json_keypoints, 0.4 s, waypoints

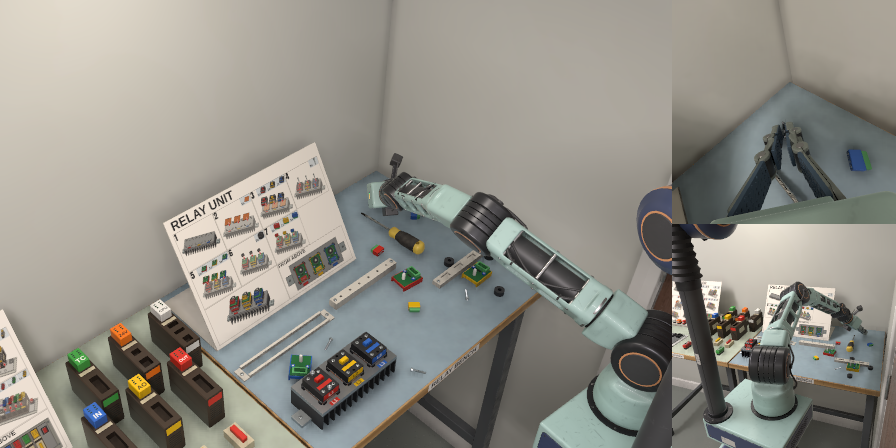R 857 -107 35, 66 -36 -66, -47 -88 0, 8. Base. Camera -357 1046 1382, 58 -49 -65, -62 -78 4
{"arm": {"points": [777.1, -64.2, 113.9, 863.3, -94.6, 35.0, 850.0, -119.4, 35.0]}, "base": [0.0, 0.0, 0.000]}

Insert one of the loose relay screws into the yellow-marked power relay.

{"arm": {"points": [709.7, 34.1, 178.6, 762.3, 22.5, 70.4, 749.7, -2.2, 70.5]}}
